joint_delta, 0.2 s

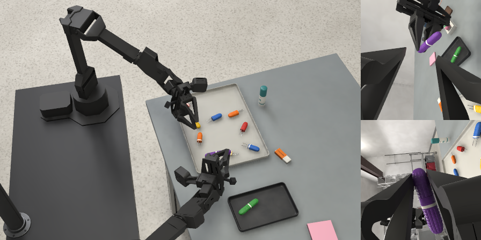R joints 45 22 95 149 23 106, 477 8 201, 54 83 -13, 10 -21 -97, 17. L joints 31 0 120 113 42 -30, 405 117 234, 35 -93 -14, -16 9 -98, 38. Camera 262 -794 1433, 6 61 -79, 99 -16 -4

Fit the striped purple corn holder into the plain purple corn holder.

R492496488426460364495 L481475525484515508500
